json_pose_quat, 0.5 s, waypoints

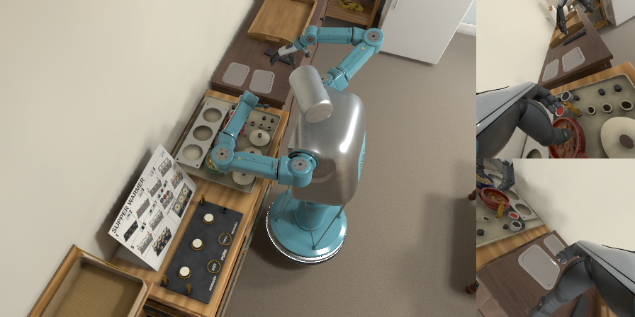R 360 -444 175, 0 0 -100, 99 17 0, 96, tips 15 -12 123, 21 106 124, 4 106 125. L 449 -98 140, 0 1 -100, -52 85 1, 43, tips 15 -18 124, 24 -76 125, 7 -76 125. Base. Camera 97 1104 1579, 17 -54 -82, -94 -34 3
{"right": {"position": [0.360, -0.444, 0.175], "rotation": [0.000, -0.646, -0.764, 0.001], "gripper": 0.096, "thumb": [0.015, -0.012, 0.123], "index": [0.021, 0.106, 0.124], "middle": [0.004, 0.106, 0.125]}, "left": {"position": [0.449, -0.098, 0.140], "rotation": [0.001, 0.272, -0.962, -0.006], "gripper": 0.043, "thumb": [0.015, -0.018, 0.124], "index": [0.024, -0.076, 0.125], "middle": [0.007, -0.076, 0.125]}, "base": [0.000, 0.000, 0.000]}

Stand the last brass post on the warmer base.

{"right": {"rotation": [0.001, -0.645, -0.764, 0.000]}, "left": {"position": [0.459, -0.149, 0.116], "rotation": [0.001, 0.259, -0.966, -0.001], "thumb": [0.015, -0.017, 0.124]}}
